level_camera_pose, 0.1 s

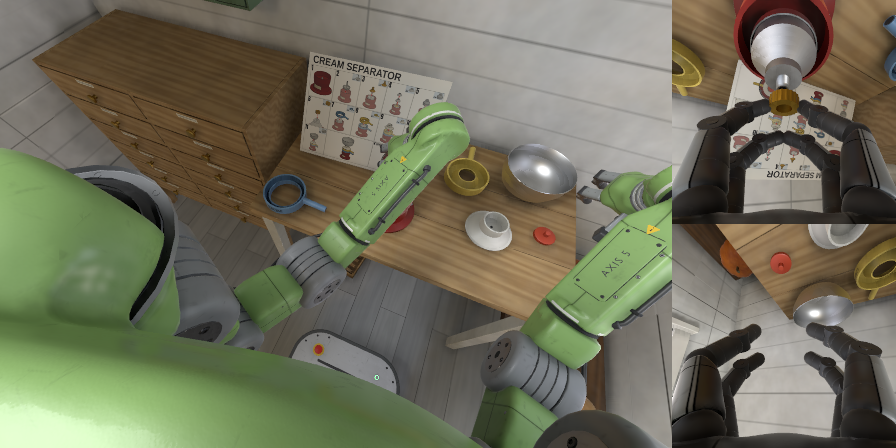R 540 447 294, 46 77 45, -69 0 72, 47, tips 18 -31 146, 18 31 146, -18 31 147, -18 -31 147. L 153 515 470, -3 83 56, -100 0 -5, 25, tips 18 20 146, 18 -21 146, -18 -6 141, -18 6 141. Base. Camera 727, 0 88 48, 100 0 0
R635612323546577545431500572047t500500500i500500500m500500500r500500500 L538629367497583556400500495025t500500500i500500500m500500500r500500500 B500500500

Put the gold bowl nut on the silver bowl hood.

R635612323546577544431500572047m500499499 L539629367498583556400500496010t500491497i499513496m500496502r500504502
